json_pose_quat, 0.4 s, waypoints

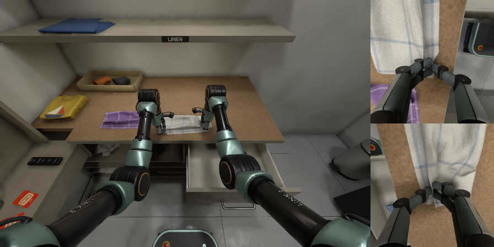R 635 -104 819, 8 9 -99, 100 -1 8, 0, tips 0 -10 146, 12 8 147, -12 7 148. L 603 124 820, 7 -9 -99, -100 -1 -7, 0, tips 0 8 145, 12 -7 148, -12 -6 145. Base. Head 0 48. Camera 133 0 1402, 67 0 -74, 0 -100 0
{"right": {"position": [0.635, -0.104, 0.819], "rotation": [0.005, -0.709, -0.703, -0.060], "gripper": 0.000, "thumb": [0.000, -0.010, 0.146], "index": [0.012, 0.008, 0.147], "middle": [-0.012, 0.007, 0.148]}, "left": {"position": [0.603, 0.124, 0.820], "rotation": [0.006, 0.707, -0.705, 0.056], "gripper": 0.000, "thumb": [0.000, 0.008, 0.145], "index": [0.012, -0.007, 0.148], "middle": [-0.012, -0.006, 0.145]}, "base": [0.000, 0.000, 0.000], "head": [-0.001, 0.836]}

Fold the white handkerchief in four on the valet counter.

{"right": {"position": [0.634, -0.105, 0.819], "rotation": [0.008, -0.708, -0.703, -0.058], "thumb": [0.000, 0.018, 0.131], "index": [0.012, -0.014, 0.136], "middle": [-0.012, -0.016, 0.136]}, "left": {"thumb": [0.000, -0.018, 0.130], "index": [0.012, 0.016, 0.136], "middle": [-0.012, 0.011, 0.136]}}
